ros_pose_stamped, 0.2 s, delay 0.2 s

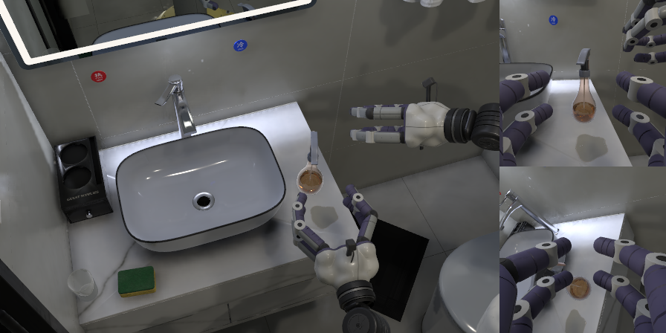R 919 -254 930, 69 55 -47, 28 -80 -52, 33, tips 29 -29 235, 29 29 235, -29 30 235, -29 -29 235. L 759 -77 860, 99 -17 -2, -17 -99 0, 100, tips 29 63 235, 29 -63 234, -29 -63 235, -29 63 235. Camera 144 326 2032, 55 -18 -81, -34 -94 -3
right_pose: {position: {x: 0.9192, y: -0.2540, z: 0.9296}, orientation: {x: -0.858, y: -0.013, z: -0.408, w: 0.312}}
right_gripper: {position: 0.0326}
right_thumb: {thumb_x: 0.0295, thumb_y: -0.0290, thumb_z: 0.2350}
right_index: {index_x: 0.0295, index_y: 0.0291, index_z: 0.2346}
right_middle: {middle_x: -0.0295, middle_y: 0.0296, middle_z: 0.2346}
right_ring: {ring_x: -0.0295, ring_y: -0.0293, ring_z: 0.2349}
left_pose: {position: {x: 0.7590, y: -0.0773, z: 0.8602}, orientation: {x: 0.711, y: -0.062, z: 0.698, w: 0.059}}
left_gripper: {position: 0.1002}
left_thumb: {thumb_x: 0.0295, thumb_y: 0.0627, thumb_z: 0.2348}
left_index: {index_x: 0.0295, index_y: -0.0631, index_z: 0.2344}
left_middle: {middle_x: -0.0295, middle_y: -0.0628, middle_z: 0.2348}
left_ring: {ring_x: -0.0295, ring_y: 0.0629, ring_z: 0.2348}

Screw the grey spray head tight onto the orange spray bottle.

right_pose: {position: {x: 0.9104, y: -0.2454, z: 0.9452}, orientation: {x: -0.925, y: 0.087, z: -0.259, w: 0.264}}
right_gripper: {position: 0.0328}
right_thumb: {thumb_x: 0.0295, thumb_y: -0.0291, thumb_z: 0.2351}
right_index: {index_x: 0.0295, index_y: 0.0297, index_z: 0.2347}
right_middle: {middle_x: -0.0295, middle_y: 0.0295, middle_z: 0.2347}
right_ring: {ring_x: -0.0295, ring_y: -0.0296, ring_z: 0.2351}
left_pose: {position: {x: 0.7773, y: -0.0882, z: 0.8286}, orientation: {x: 0.724, y: -0.030, z: 0.689, w: 0.032}}
left_gripper: {position: 0.1001}
left_thumb: {thumb_x: 0.0295, thumb_y: 0.0627, thumb_z: 0.2350}
left_index: {index_x: 0.0295, index_y: -0.0624, index_z: 0.2348}
left_middle: {middle_x: -0.0295, middle_y: -0.0630, middle_z: 0.2349}
left_ring: {ring_x: -0.0295, ring_y: 0.0631, ring_z: 0.2348}
